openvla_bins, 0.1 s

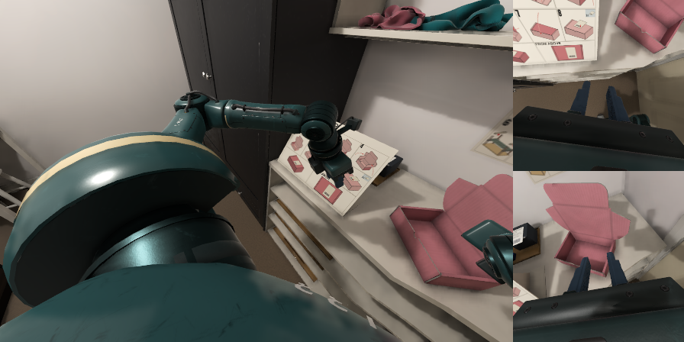R 475 159 324, 74 26 62, 36 63 -69, 30. L 218 21 478, 46 56 68, 27 65 -71, 30. Base. Head 55 42. Camera 1351, 0 -74 -67

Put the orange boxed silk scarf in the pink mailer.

128 128 128 128 128 128 70 128 128 128 128 128 128 69 128 130 126 128 128
